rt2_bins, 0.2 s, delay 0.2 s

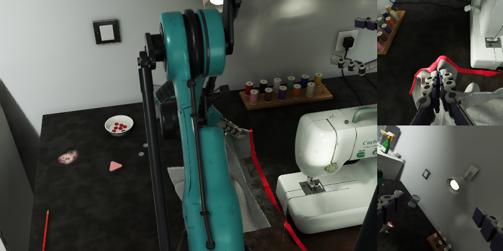R 541 -253 1226, 78 62 -7, 60 -71 36, 116. L 591 -13 952, 20 -68 -71, -96 -28 0, 2. Camera -289 279 1709, 77 -14 -63, -20 -98 -2

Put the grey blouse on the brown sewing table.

0 128 128 128 128 128 128 0 131 148 144 128 129 138 255
